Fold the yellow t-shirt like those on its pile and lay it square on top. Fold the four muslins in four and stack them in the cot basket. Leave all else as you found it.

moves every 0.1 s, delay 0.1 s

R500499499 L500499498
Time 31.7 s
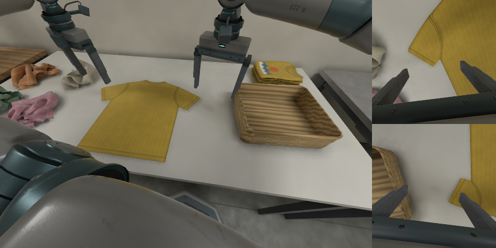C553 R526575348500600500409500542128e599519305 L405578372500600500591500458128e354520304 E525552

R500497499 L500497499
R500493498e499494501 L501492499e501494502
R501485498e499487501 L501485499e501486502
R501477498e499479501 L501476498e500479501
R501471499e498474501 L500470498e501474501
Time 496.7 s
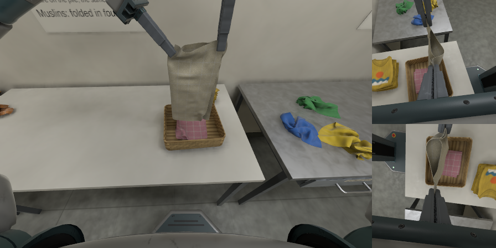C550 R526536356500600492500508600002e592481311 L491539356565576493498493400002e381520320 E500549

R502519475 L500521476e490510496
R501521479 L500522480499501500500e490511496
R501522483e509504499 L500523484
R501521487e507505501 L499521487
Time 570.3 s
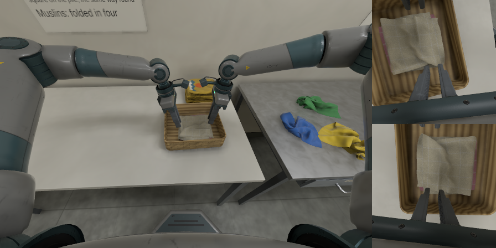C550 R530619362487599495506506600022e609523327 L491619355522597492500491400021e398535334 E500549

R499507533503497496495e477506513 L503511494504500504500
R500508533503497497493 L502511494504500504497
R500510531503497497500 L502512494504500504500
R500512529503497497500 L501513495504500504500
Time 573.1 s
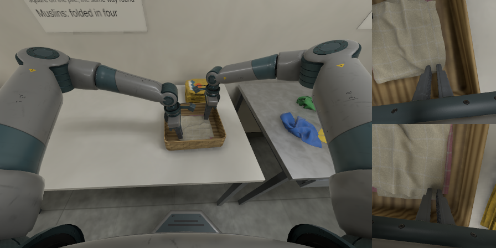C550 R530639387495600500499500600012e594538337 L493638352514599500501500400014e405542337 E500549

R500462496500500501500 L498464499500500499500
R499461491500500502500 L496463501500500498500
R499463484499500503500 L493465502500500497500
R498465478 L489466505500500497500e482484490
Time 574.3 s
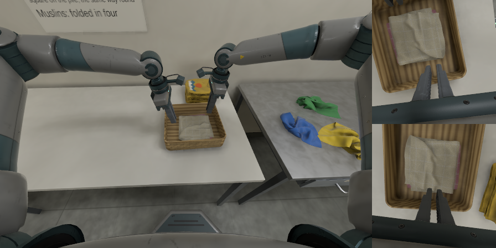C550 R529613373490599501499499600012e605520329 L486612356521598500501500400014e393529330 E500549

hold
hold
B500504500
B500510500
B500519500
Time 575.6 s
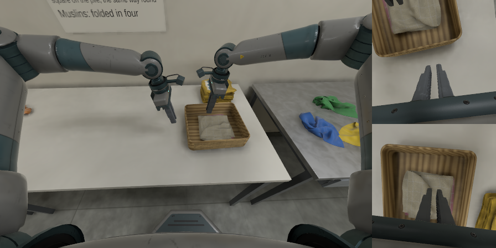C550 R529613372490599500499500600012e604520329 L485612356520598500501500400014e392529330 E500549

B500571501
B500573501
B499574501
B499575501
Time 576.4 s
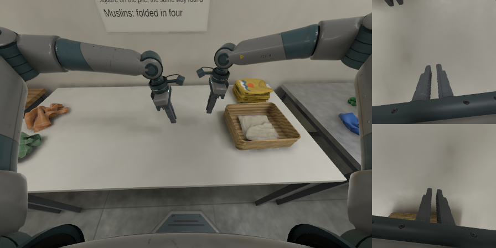C550 R529613372490599500499500600012e605520329 L486612356521598500501500400014e393529330 E500549

B499566500
B499562501
B499557501
B500551501
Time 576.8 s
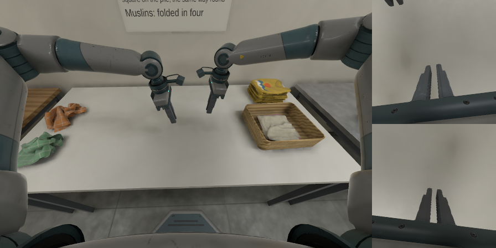C550 R529613372490599500499500600012e605520328 L486612356521598500501500400014e393529330 E500549

B500544500
B500538500
B500531500
B500523501
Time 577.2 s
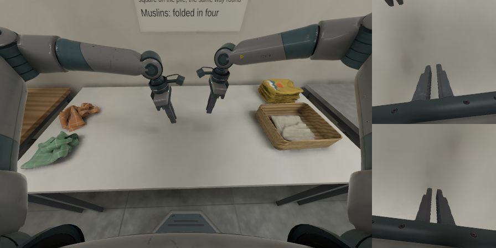C550 R529613372490600500499500600012e605520328 L486612356521598500501500400014e393529330 E500549

B500515501
B499508500
hold
hold
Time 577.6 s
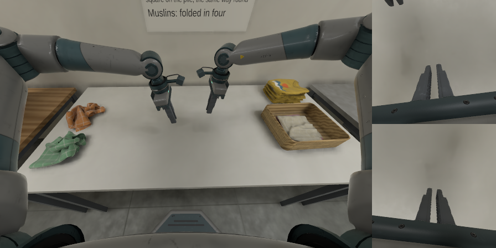C550 R529613372490600500499500600012e606520328 L486612356521598500501500400014e393529330 E500549

hold
hold
hold
hold
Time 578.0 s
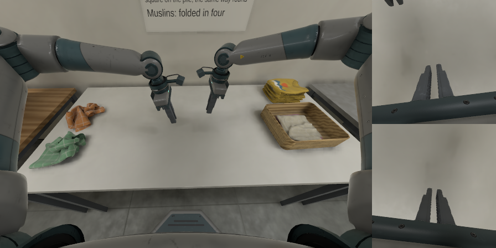C550 R529613372490599500499500600012e605520329 L486612356520598500501500400014e392529330 E500549

hold
R500498499500500501500 L497498499
R500497499 L493496499500500501503
R500495498500500503500 L486492499
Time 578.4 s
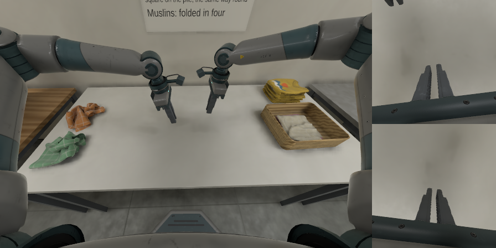C550 R529613372490599500499500600012e605520329 L485612356521598500501500400014e392529330 E500549

R500494498500500504503 L479489499
R500491497500500507500 L469485499500500502500
R500489497501501508500 L460481499500500503505
R499487496501501510500 L451478499500501504500e471489478
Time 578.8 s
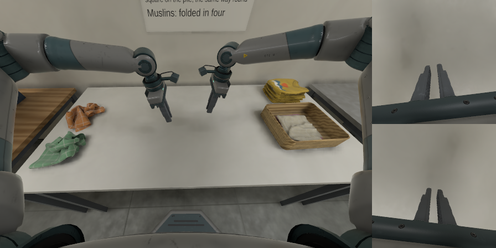C550 R529611372485599500499500600015e608521327 L479609356519598500501500400017e387528327 E500549

R499486495500501511500 L445477499500501504504
R498485495500500512500 L441477499500501505500
R499485495500500512500 L439479498500501505503
R499485495500501513503 L438482498500501505500e467497470
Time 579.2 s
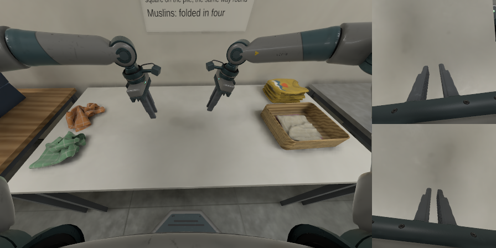C550 R529606371473596501500499600015e616523324 L461602356515599500500500400026e375525318 E500549

R498485495500501513500 L438485498500500505503e468499469
R498485495500501513500 L437489498500500504500e469501468
R498484495500500513500 L437492497500500504500e470505468
R498485495500500512500 L436494496e470507466
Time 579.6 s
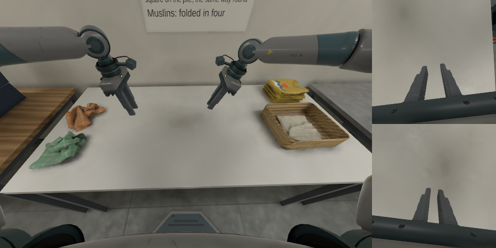C550 R528602370461592501501499600018e624527319 L443597356511599500499500400032e363524306 E500549

R497485495500500512500 L437495494500500503504
R497486494500501513500 L436495492
R497486494500501513504 L436496490500500503500
R497487494500501513500 L436496488
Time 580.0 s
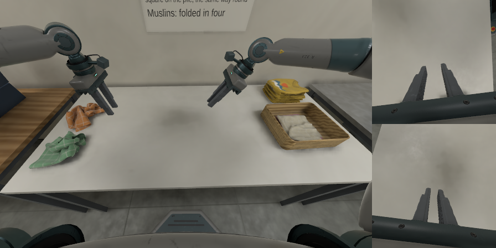C550 R527596368446584501501499600018e630531315 L418595354508600500499500400036e353527293 E500549

R497486495500501513500 L436497488500500503504e478510463
R496486495500500513500 L436497487
R496487494500500513504 L436497487500500503500
R494487494501500513500 L436498486
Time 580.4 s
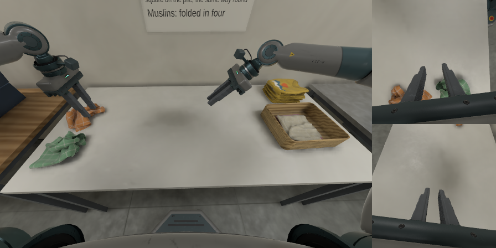C550 R526592367434575502503499600022e636536311 L396594351506600500499500400040e344532280 E500549

R494488494500501512500 L436498486500500503500
R492487494500501512500 L437499486
R492487494500501512504 L438501487500500503503
R492488494500500512500 L441504487
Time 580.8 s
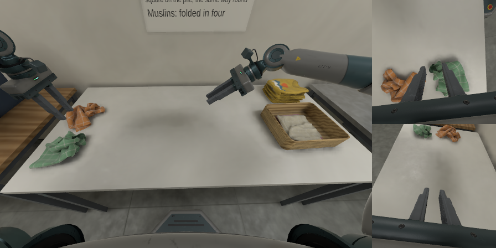C550 R524588365424565503503500600026e640541308 L373594346504600500499500400040e339537268 E500549

R493489494500500512500e506515495 L446505487500500503500
R494491495500500510500e504511496 L453505488
R494492495501501509500 L460505489e497505488
R495494496500501507500 L467505490500500502500
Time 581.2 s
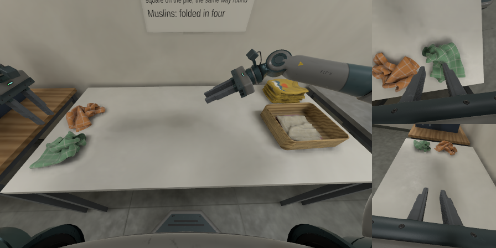C550 R521585364416554503504500600030e642546306 L354596342502600500499500400043e336542259 E500549

R496494497500501506503 L474502493
R498496497500500504500 L482502494
L489501496
hold
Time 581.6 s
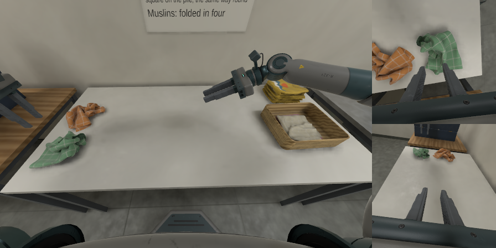C550 R519583363413548504505500600033e643548305 L345597340501600500499500400043e335544256 E500549

R501499499500500501500
hold
hold
hold
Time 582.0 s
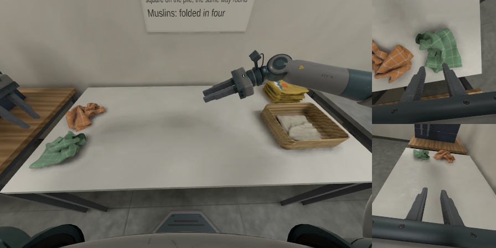C550 R519582363412547504504500600033e643548304 L342597339500600500499500400043e335544255 E500549

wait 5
L501498499
hold
hold
L501499499500499500500
L500499499500498500500
L498500499499495499500
L496501499499493498500
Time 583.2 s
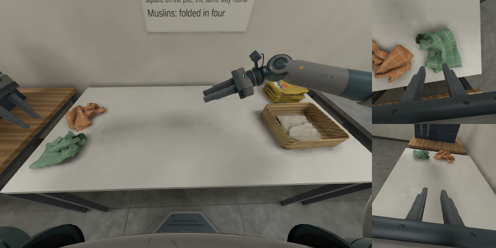C550 R519582363412547504504500600033e643548304 L342597339500600500500500400043e335544255 E500549

L494502500498491497500
L492503500498489496497
L490505501498486495500
L488506501498483495500
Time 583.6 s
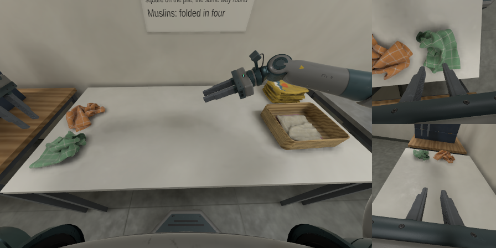C550 R519582363412547504504500600033e643548304 L340598340504600498509498400040e335544256 E500549

L487507501497481494500
L487508501497480494500
L487509501497479493500
L488509501497479493497
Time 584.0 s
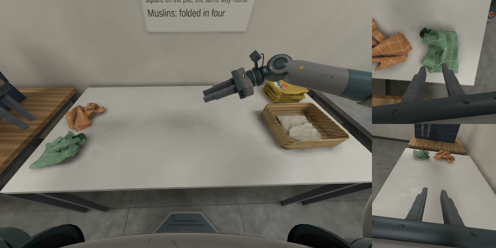C550 R519582363412547504504500600033e643548304 L336601340512599496530493405040e335544258 E500549

L488509500497479493500
L489510500497479494500
L490510500497479494500
L491510501497479493500
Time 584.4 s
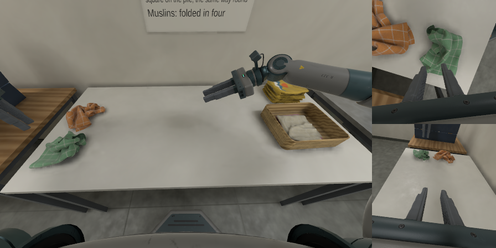C550 R519582363412547504504500600033e643548304 L331605341521598497552486416037e336545260 E500549

L491510501496479493500e503499507
L492511500496479493500e502498508
L493511500494481494500
L493512500492482494497
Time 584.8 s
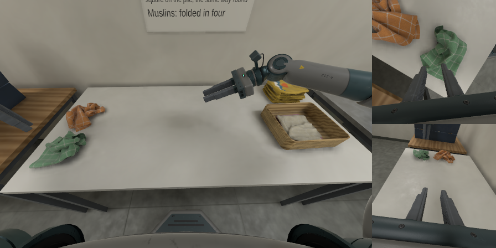C550 R519582363412547504504500600033e643548304 L328609341530595498570477432037e336545262 E500549

L494513500491483495500
L494514500490483495500
L494515500490483495500
L495515500490483494500
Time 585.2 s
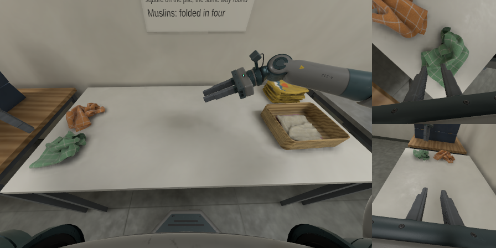C550 R519582363412547504504500600033e643548304 L326613341536593496579467449034e338545267 E500549

L496515500491483494500
L497515499491484494500
L498514499491485495500
L499514499492487496500
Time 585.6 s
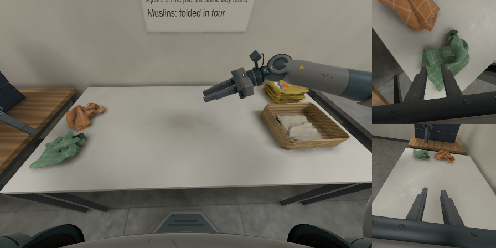C550 R519582363412547504504500600033e643548304 L324620342545589494585455473034e341548276 E500549

L502514499495491497500
L504514499
L506513498
L507511498
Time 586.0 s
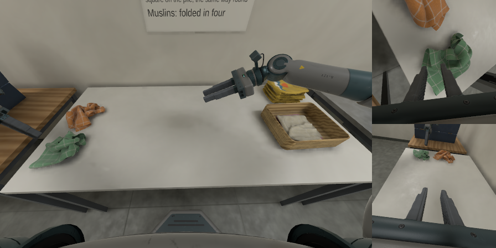C550 R519582363412547504504500600033e643548304 L324625342550586493585449487034e343551281 E500549

L508510497
L508509498
L508508498
L508506498
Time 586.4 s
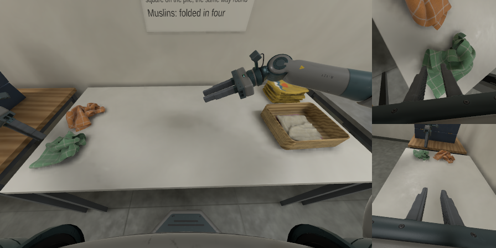C550 R519582363412547504504500600033e643548304 L325629341550586493585449487034e342553279 E500549

L507505498
L506503498
L504502498
hold
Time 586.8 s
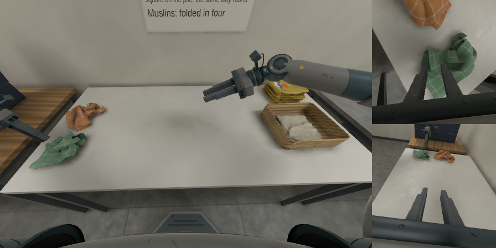C550 R519582363412547504504500600033e643548304 L328632341550586493585449487034e341553277 E500549

L502500499
L502499499
hold
hold
hold
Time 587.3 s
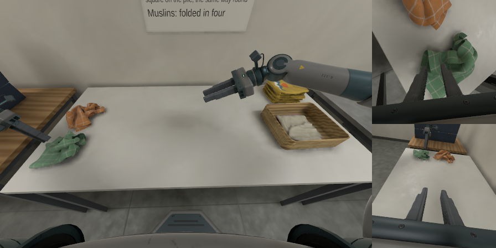C550 R519582363412547504504500600033e643548304 L328632341550586493585449487034e341553277 E500549

L503501497
L505504495
L507509494
L508511494
L508512495e499500499
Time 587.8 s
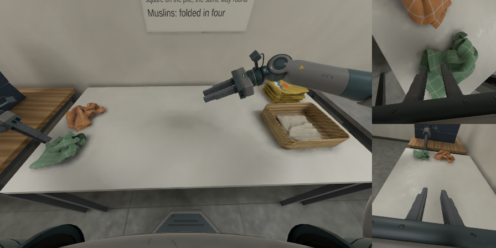C550 R519582363412547504504500600033e643548304 L329634340550586493585450487034e340553275 E500549

L507511496
L506508498
L505505499500500500493
L502502499
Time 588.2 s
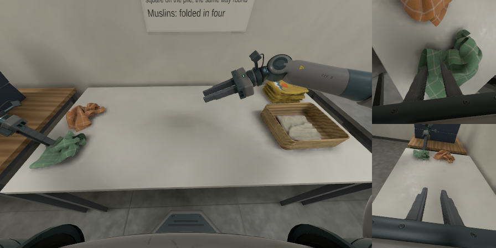C550 R519582363412547504504500600033e643548304 L332639339550586493585449487034e340554274 E500549

L499501499500500500493
L498501499
L498501500500500500492
L498500500
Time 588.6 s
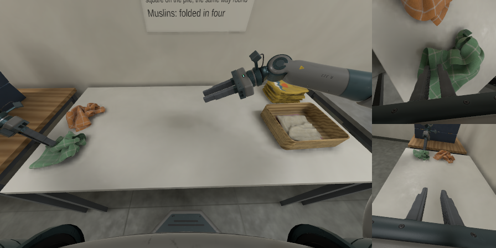C550 R519582363412547504504500600033e643548304 L331640339550586493585449487019e340554275 E500549

L497500500500500501496
L498500500
L498500500
L498500499
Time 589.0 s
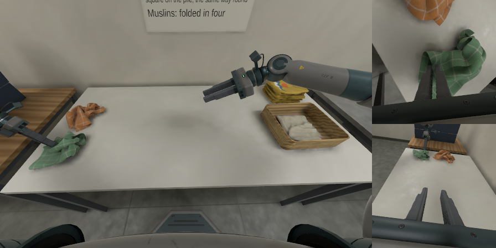C550 R519582363412547504504500600033e643548304 L330640339550586493585450487008e341555276 E500549

hold
hold
L501498499
L500494499
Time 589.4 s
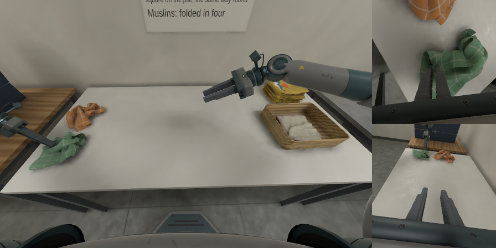C550 R519582363412547504504500600033e643548304 L330641339550587493586450487008e341555276 E500549

L500489499
L500482499501501501500
L501477499502503502500
L501473500505506504500
